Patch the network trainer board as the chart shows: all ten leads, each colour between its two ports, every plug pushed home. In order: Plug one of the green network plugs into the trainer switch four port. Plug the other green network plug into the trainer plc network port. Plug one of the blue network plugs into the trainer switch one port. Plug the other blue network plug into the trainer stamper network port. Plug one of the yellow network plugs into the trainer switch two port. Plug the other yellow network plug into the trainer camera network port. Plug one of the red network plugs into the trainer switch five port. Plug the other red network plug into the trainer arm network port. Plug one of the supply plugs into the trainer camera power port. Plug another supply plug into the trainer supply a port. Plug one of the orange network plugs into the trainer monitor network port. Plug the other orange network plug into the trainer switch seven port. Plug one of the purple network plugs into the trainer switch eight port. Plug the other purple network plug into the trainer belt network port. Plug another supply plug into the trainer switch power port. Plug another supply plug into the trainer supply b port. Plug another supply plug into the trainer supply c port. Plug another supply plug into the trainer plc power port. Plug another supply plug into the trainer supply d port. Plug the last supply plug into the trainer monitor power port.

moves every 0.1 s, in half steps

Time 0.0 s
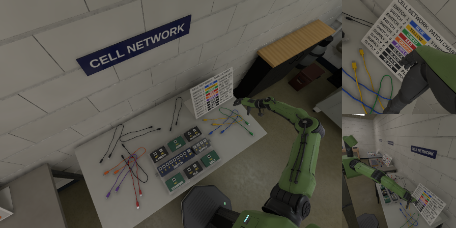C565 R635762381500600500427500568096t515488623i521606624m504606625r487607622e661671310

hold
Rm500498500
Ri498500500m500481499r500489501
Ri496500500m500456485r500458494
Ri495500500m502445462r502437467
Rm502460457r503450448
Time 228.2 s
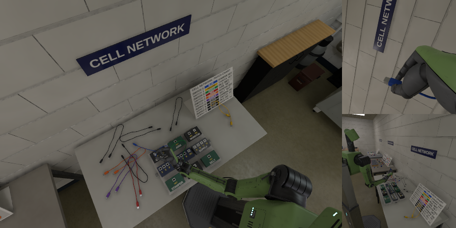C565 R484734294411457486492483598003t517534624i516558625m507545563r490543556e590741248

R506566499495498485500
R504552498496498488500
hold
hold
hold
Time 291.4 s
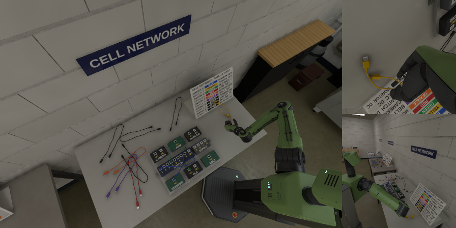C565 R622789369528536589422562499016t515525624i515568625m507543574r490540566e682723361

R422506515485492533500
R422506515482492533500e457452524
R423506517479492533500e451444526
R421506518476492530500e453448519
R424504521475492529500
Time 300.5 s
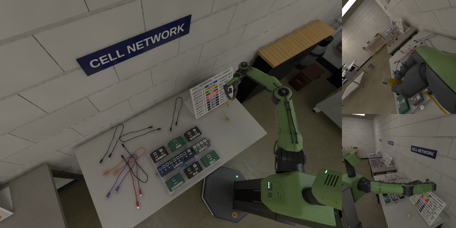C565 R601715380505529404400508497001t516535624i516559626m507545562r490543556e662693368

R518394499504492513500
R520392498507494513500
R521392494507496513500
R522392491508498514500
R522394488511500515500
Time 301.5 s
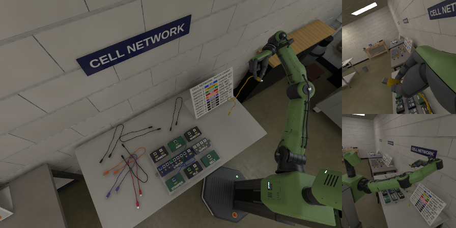C565 R613658375494551414402483496003t517534625i516559626m507545562r490543556e669669360

R524424478515508513500t502515495i502485495
R521444481512506510500i502486495
R515462486508504506500
R506482495503502503500
hold
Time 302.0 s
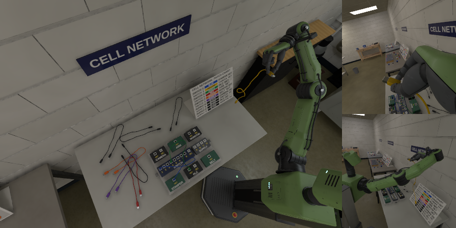C565 R618645371485559420403475499002t518535625i516559626m507545562r490543556e673662356

hold
R500502500
hold
hold
hold
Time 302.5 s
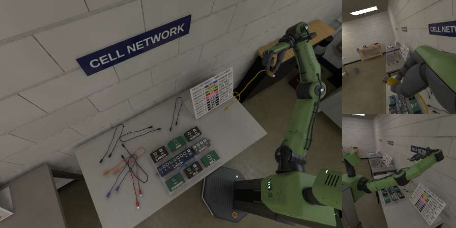C565 R618645371486558420403475499002t518535625i516559626m507545562r490543556e673662356

hold
hold
Rt500514495
hold
hold
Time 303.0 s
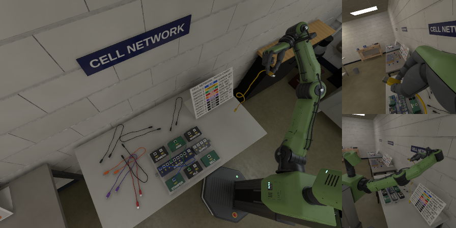C565 R618645371486558420403475499002t518535624i516559626m507545562r490543556e673662356

hold
hold
hold
hold
hold
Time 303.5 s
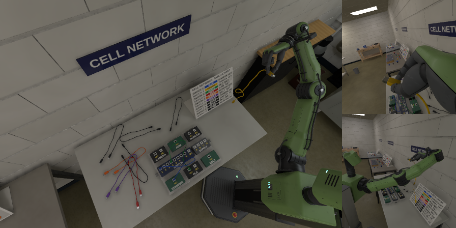C565 R618645371486558420403475499002t517535624i516559626m507545562r490543556e673662356

hold
Rt499515495
hold
hold
hold
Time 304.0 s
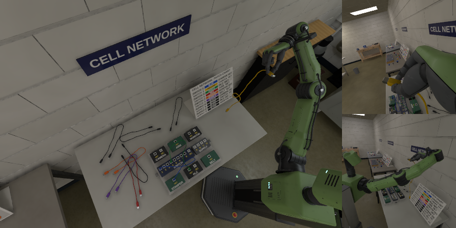C565 R618645371486558420403475499002t516535624i516559626m507545562r490543556e673662356

hold
hold
hold
hold
hold
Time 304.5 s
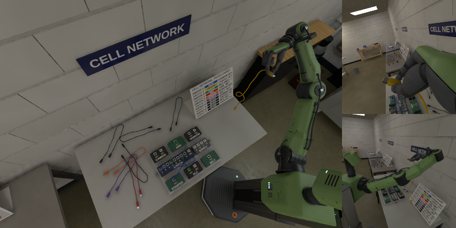C565 R618645371486558420403475499002t516535624i516559626m507545562r490543556e673662356

hold
hold
hold
hold
hold
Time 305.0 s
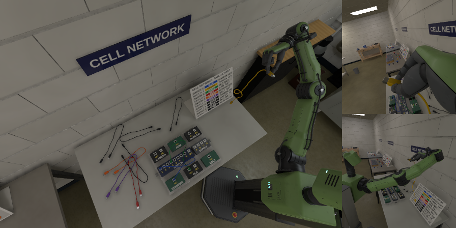C565 R618645371486558420403475499002t516535624i516559626m507545562r490543556e673662356

hold
hold
hold
hold
hold
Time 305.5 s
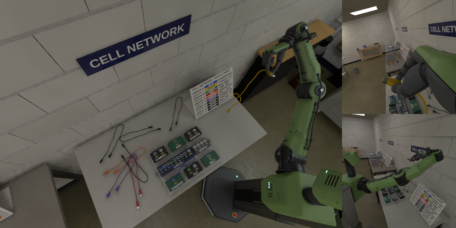C565 R618645371486558420403475499002t516535624i516559626m507545562r490543556e673662356

hold
hold
hold
hold
hold
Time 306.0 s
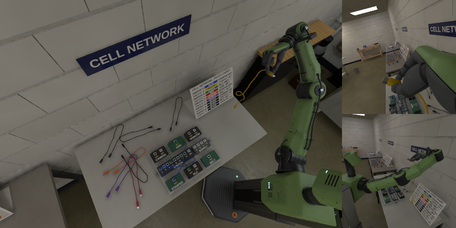C565 R618645371486558420403475499002t516535624i516559626m507545562r490543556e673662356

hold
hold
hold
hold
hold
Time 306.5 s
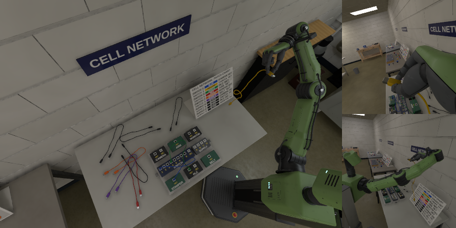C565 R618645371486558420403475499002t516535624i516559626m507545562r490543556e673662356

hold
hold
hold
hold
hold
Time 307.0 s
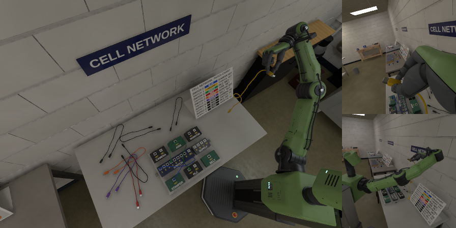C565 R618645371486558420403475499002t516535624i516559626m507545562r490543556e673662356

hold
hold
hold
hold
hold
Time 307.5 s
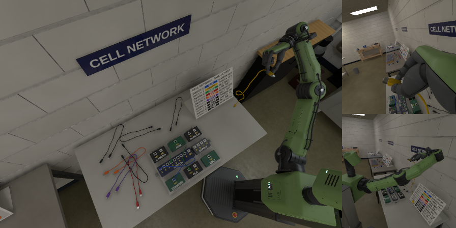C565 R618645371486558420403475499002t516535624i516559626m507545562r490543556e673662356

hold
hold
hold
hold
hold
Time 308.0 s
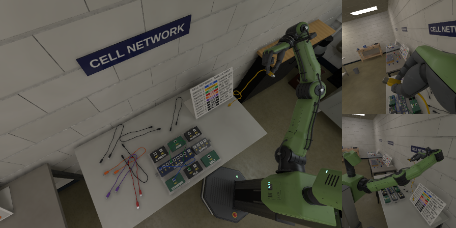C565 R618645371486558420403475499002t516535624i516559626m507545562r490543556e673662356

hold
hold
hold
hold
hold
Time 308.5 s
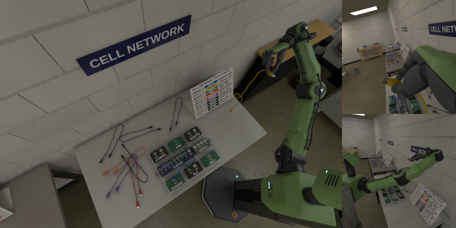C565 R618645371486558420403475499002t516535624i516559626m507545562r490543556e673662356

hold
hold
hold
hold
hold
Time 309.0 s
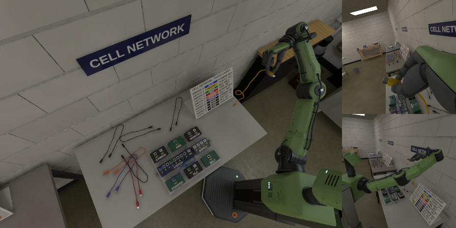C565 R618645371486558420403475499002t516535624i516559626m507545562r490543556e673662356

hold
hold
hold
hold
hold
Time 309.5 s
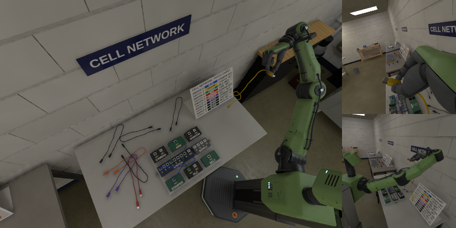C565 R618645371486558420403475499002t516535624i516559626m507545562r490543556e673662356

hold
B500500506
B500500516
B500500528
R495500497 B500500539
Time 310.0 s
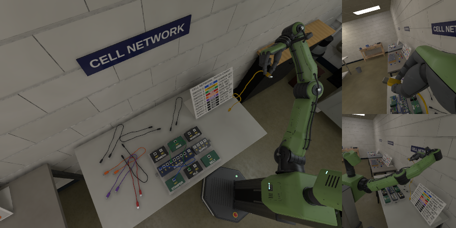C565 R612645370489558420403475495002t516535624i516559626m507545562r490543556e668662356

B500500549
B500500557
R498500497 B500500563
B500500569
B500500574
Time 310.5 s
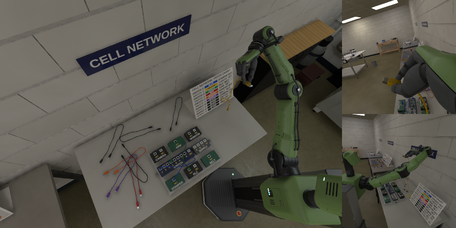C565 R584645356507558419407475474002t516535624i516559626m507545562r490543556e641662355

B500500577
B500500579
B500500579
B500500577
B500500574
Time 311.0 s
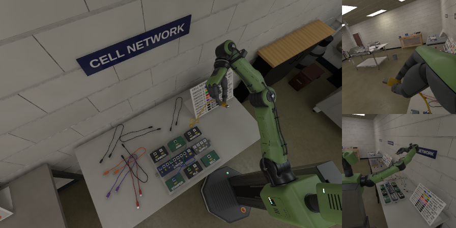C565 R553645329531558425419475448002t516535624i516559626m507545562r490543556e608662345

B500500569
B500500563
B500500555
B500500547
B500500537
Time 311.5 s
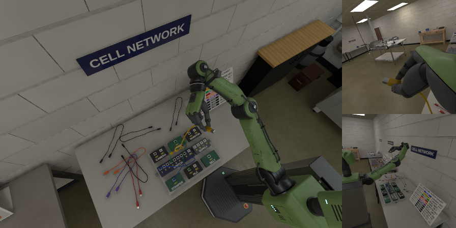C565 R535645302547558434433475430002t516535624i516559626m507545562r490543556e585662331

R502498502 B500500526
R502498502500502502500 B500500515
R504498504
hold
hold
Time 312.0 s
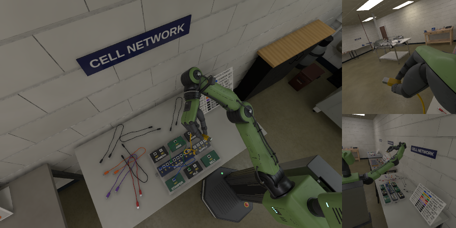C565 R532645296549559436436474427002t516535624i516559626m507545562r490543556e581662327

hold
R498500498
hold
hold
hold
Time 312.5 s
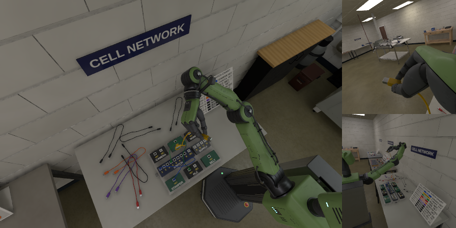C565 R532645296549559436436474428002t516535624i516559626m507545562r490543556e581662327

hold
hold
hold
R474502516492514501500
R447506533484526502500
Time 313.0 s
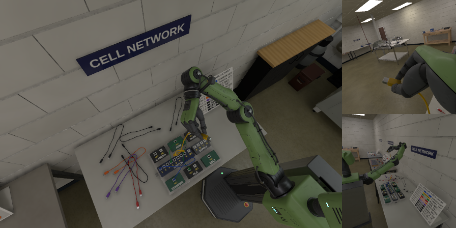C565 R530645297546557432433472431002t516535624i516559626m507545562r490543556e580663327

R436510542482532502500
R437510544482532500500t502517494i503482493
R441510547482532500500t502520492i504479491
R443514549484534502500t502523491i504476490
R443518553486534503500t502526489i505474488
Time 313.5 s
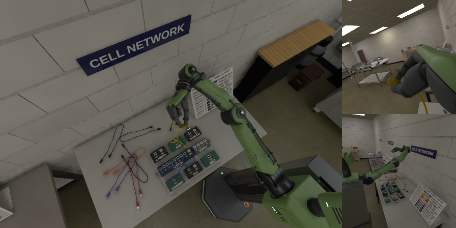C565 R512648309522544413417462460002t516535624i518559626m507545562r490543556e575669327

R442524555484534500500t503529487i504471486
R442530557484534500500t504530486i503470484
R440538558486534501500i506470485
R440546558488534501500
R440552556488534501500
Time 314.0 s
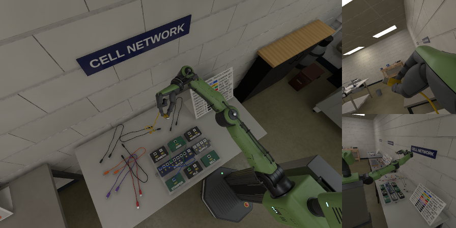C565 R495657324493531405409458493001t516535624i516559626m507545562r490543556e571678328

R440558554490534501500
R443566553492532501500
R445570551492532499500
R449572549492530497500
R455576548494530497500
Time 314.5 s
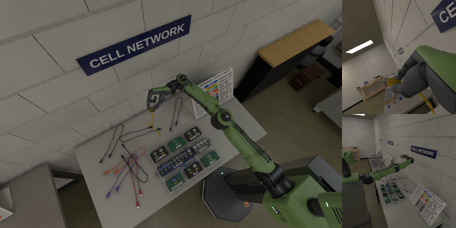C565 R479675339465523409412459524001t516535624i516559626m507545562r490543556e568689329

R459578548496530496500
R461582548498530496500
R468580543498526496500
R482570522498514496500
R494562499498502498500
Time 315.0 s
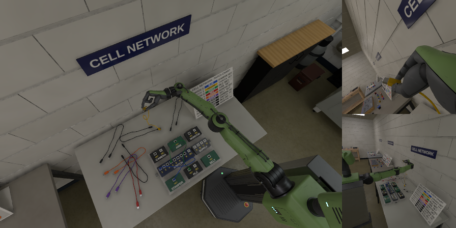C565 R469696350446522419418463544001t516535624i516559626m507545562r490543556e567700330

R502568480496492498500t503523491i504477490
R505576466496486498500t502514495i502485494
R511578449496478498500i502485495
R516574435498472500500
R521570426498468500500t502516495i503484494
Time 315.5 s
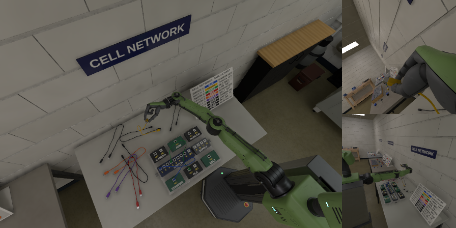C565 R471716340460520411412466532002t517535624i516560626m507545562r490543556e567712329

R524566422498468500500t502514496
R525568424498470500500t502515495i502483494
R525570426498472500500t502519493i503481493
R525572428498474500500t502518494i503483494
R527572428498478500500t502519493i503481493
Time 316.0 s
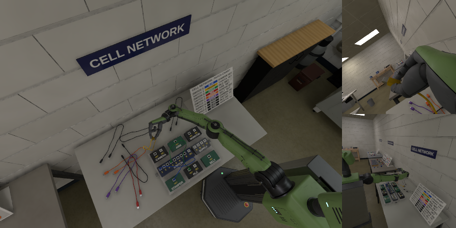C565 R479735319485518403406466508002t517535624i517559626m507545562r490543556e568723328

R529572428498478500500t501517494i502483493
R533568429498480502500t501519493i502481492
R535562429496480502500t501516495i502484494
R533554433496482502500t501514495i502486495
R520530460t501516494i503484494
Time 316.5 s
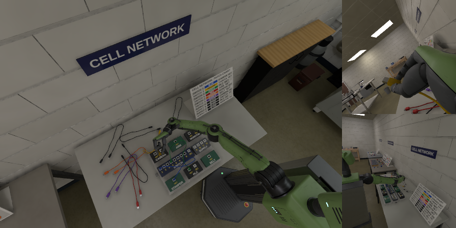C565 R488753300503515401407465492002t517534624i516559626m507545562r490543556e572734326

R507508487t501519493i503481493
Rt501518494i503483494
Rt501515495i502486495
R500500498502500500500
R493502491508502503500t501514495
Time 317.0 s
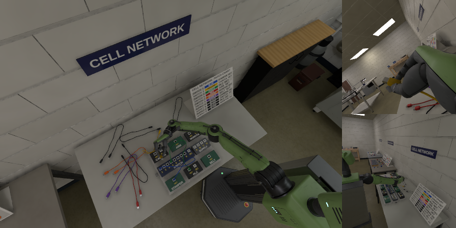C565 R489755298504516401407465490002t517535624i516559626m507545562r490543556e572735326

R486504483515504508500
R480506476525506512500
R477508470531508515500
R477510468533508515500t501516495i503484494
R477512468533508515500t501519493i503481492
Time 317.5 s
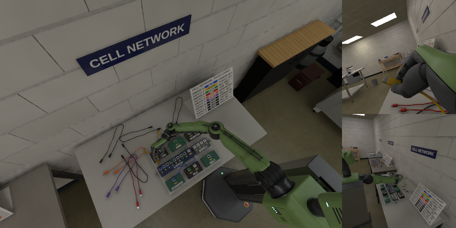C565 R483758290495540408411457486002t517535624i516559626m507545562r490543556e573730329

R475512467533508515500t501522492i504478491
R477510468533508515500t502525490i505476489
R477510468533508515500t502528488i505473487
R479510468534508517500t503531486i506470485
R481510468532508517500
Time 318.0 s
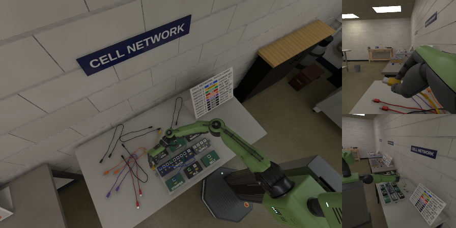C565 R476762282481564426417449477002t517535624i516558626m507545562r490543556e572723331

R483508468533508515500t503530486
R485506468533508515500t502527488i505473487
R487506471532508517500t501523491i504477490
R489504473532510517500t501515495i503484494
R490502475533510515500t501514495i502486495
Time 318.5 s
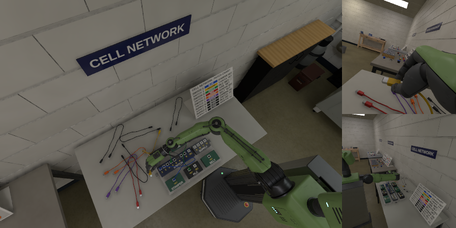C565 R472764275465579450423445468002t517535624i517559626m507545562r490543556e571717331

R494500475533510515500
R498500478532510517500
R500498480530510517500
R504496484529508515500
R503496492519504508500
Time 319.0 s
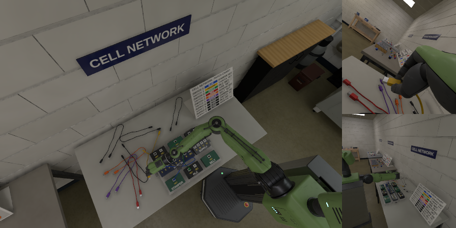C565 R471764271450584477428445458002t517535624i517559626m507545562r490543556e570714331

hold
hold
hold
hold
R500508498e502512500
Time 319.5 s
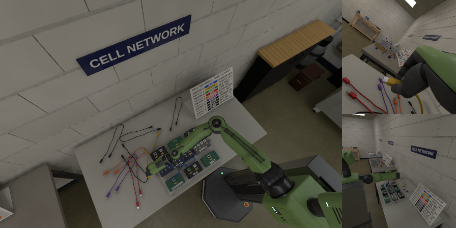C565 R471764271450584478428446458002t517535624i517559626m507545562r490543556e570713331

R500522498e502526500
R500530498e500534500
R500526500e500528500
R500512500
hold
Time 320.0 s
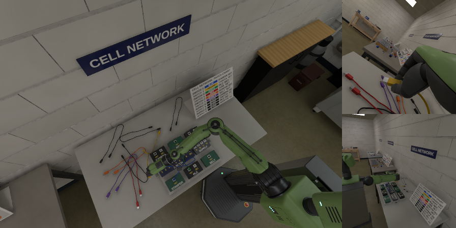C565 R471770271450584478428446458002t517535624i517559626m507545562r490543556e570719331

hold
hold
hold
R507506495514504505500
R517512490527508511500
R525512490533508511500
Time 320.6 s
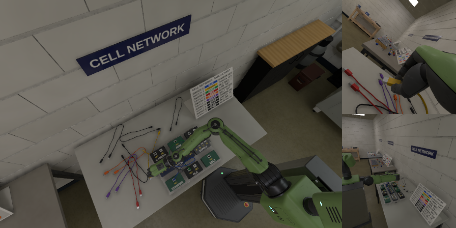C565 R472771271446583488428447455002t517535624i517559626m507545562r490543556e570720331

R526510497535508509500t501518494i502482493
R528510501535508507500t502521493i503479492
R530510503535508507500t502524491i504477490
R529506507535508507500t503526489i505474488
R529502509534508505500t502524490i503475489
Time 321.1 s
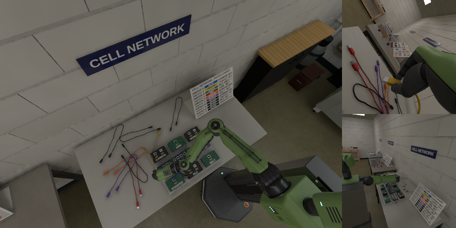C565 R480773272440577519428458444002t517535624i516559626m507545562r490543556e572725332

R529498511534508503500t502521492i504478491
R527494513536508503500t500514495i502485495
R525490514536508503500
R525488516536508501500t501514495
R522486518536508500500
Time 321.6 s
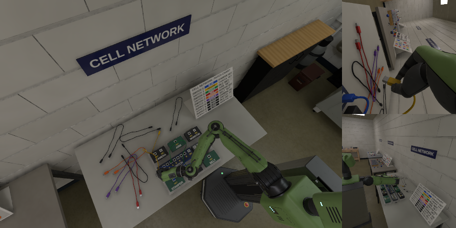C565 R487771277440564547425476438002t517535624i515559626m507545562r490543556e574732331

R520482520534510497500
R520478522534510497500
R518480522533510495500
R514502523523510492500
R510532521509508489500t500515495i503483494
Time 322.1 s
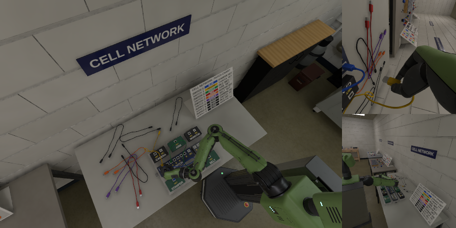C565 R492767284448550569419497441002t517535624i515559626m507545562r490543556e575741328

R504552517497506492500t500514495i503485494
R501562510486504495500
R499562506482502494500
R502558504484500494500i502485495
R502550504486500495500
